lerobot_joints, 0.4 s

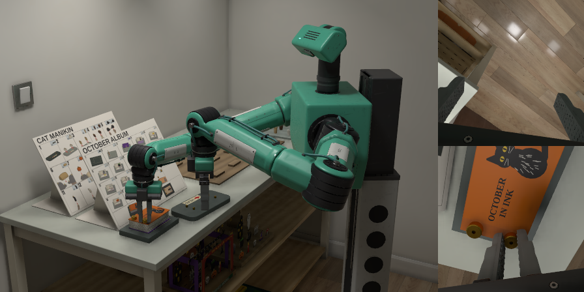R joints 72 -11 -68 55 -119 98 152, 650 152 68, 0 0 -100, -100 5 0, 16. L joints 109 77 -92 118 102 -102 43, 457 407 252, 0 0 -100, 0 100 0, 110. Torso joints 583. Base. Camera 453 1839 876, -2 -95 -32, -100 2 0
{"right_j1.pos": 72.3, "right_j2.pos": -10.6, "right_j3.pos": -68.5, "right_j4.pos": 54.5, "right_j5.pos": -119.0, "right_j6.pos": 98.3, "right_j7.pos": 152.1, "right_grip.pos": 14, "left_j1.pos": 108.9, "left_j2.pos": 76.8, "left_j3.pos": -91.8, "left_j4.pos": 118.4, "left_j5.pos": 101.8, "left_j6.pos": -102.4, "left_j7.pos": 42.8, "left_grip.pos": 100, "t1.pos": 583.2, "forward.pos": 0.0, "left.pos": 0.0, "turn_left.pos": 0.0}

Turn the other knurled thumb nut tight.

{"right_j1.pos": 73.7, "right_j2.pos": -10.1, "right_j3.pos": -71.2, "right_j4.pos": 54.4, "right_j5.pos": -115.8, "right_j6.pos": 97.0, "right_j7.pos": 124.3, "right_grip.pos": 28, "left_j1.pos": 108.9, "left_j2.pos": 76.8, "left_j3.pos": -91.8, "left_j4.pos": 118.3, "left_j5.pos": 101.8, "left_j6.pos": -102.4, "left_j7.pos": 42.8, "left_grip.pos": 100, "t1.pos": 582.9, "forward.pos": 0.1, "left.pos": 0.0, "turn_left.pos": 0.0}
